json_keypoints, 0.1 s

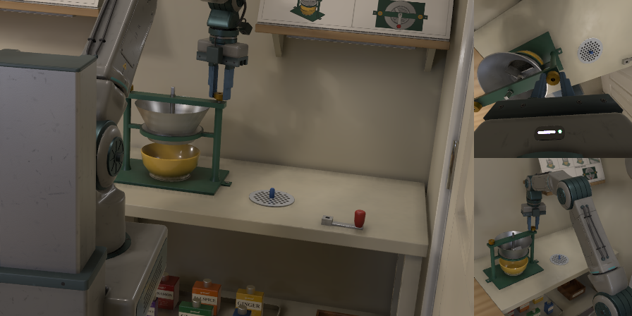R 633 -165 1042, 0 1 -100, -42 -91 0, 26. Camera -1149 -337 1468, 95 7 -31, 9 -99 6
{"arm": {"points": [633.6, -166.0, 1162.3, 643.0, -144.4, 1042.4, 623.3, -186.4, 1042.2]}}

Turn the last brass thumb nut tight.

{"arm": {"points": [633.6, -167.0, 1162.2, 641.3, -161.6, 1042.2, 624.8, -173.0, 1042.3]}}
